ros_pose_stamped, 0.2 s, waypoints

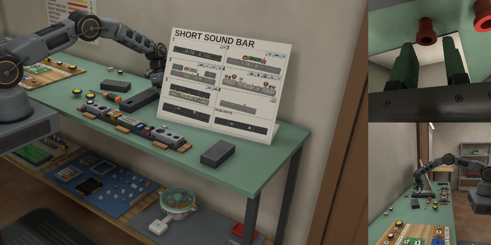R 645 -215 45, 0 -35 -94, 100 2 -1, 33. Base. Camera -519 -1153 695, 72 52 -46, 60 -80 4
pose: {position: {x: 0.6451, y: -0.2145, z: 0.0445}, orientation: {x: 0.690, y: 0.702, z: -0.127, w: 0.123}}
gripper: {position: 0.0332}
base: {forward: 0.0000, left: 0.0000, turn_left: 0.000}

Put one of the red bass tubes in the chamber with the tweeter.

pose: {position: {x: 0.6451, y: -0.2145, z: 0.0405}, orientation: {x: 0.690, y: 0.702, z: -0.127, w: 0.123}}
